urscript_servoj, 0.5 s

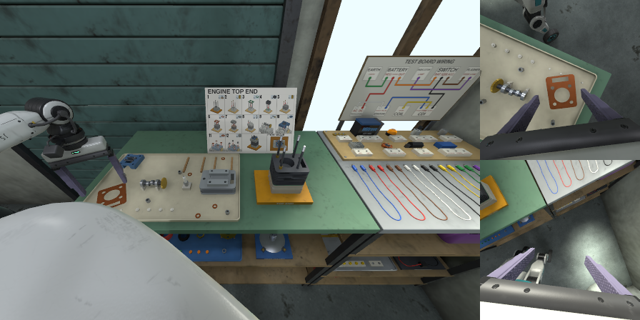R joints -28 129 46 102 -54 93 -142, 405 -302 299, 0 0 -100, 0 -100 0, 128. L joints 102 121 -99 102 -96 97 -134, 169 628 76, -7 -2 -100, -91 41 5, 106. Torso joints 390. Base. Head 34 42. Camera 139 47 506, 62 42 -67, 56 -83 0
servoj([-0.4805, 2.2546, 0.7987, 1.7885, -0.9451, 1.6155, -2.4836]) # right
rq_move(0) # right
servoj([1.7768, 2.1129, -1.7222, 1.7718, -1.6695, 1.6893, -2.3328]) # left
rq_move(43) # left
set_torso([0.390])
set_base([0.000, 0.000, 0.0000])
set_head([0.5931, 0.7315])

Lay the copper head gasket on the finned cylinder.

servoj([-0.4798, 2.2561, 0.7996, 1.7863, -0.9437, 1.6174, -2.4844]) # right
servoj([1.7802, 2.1191, -1.8076, 1.7473, -1.6990, 1.6087, -2.3693]) # left
set_base([0.000, 0.000, 0.0003])
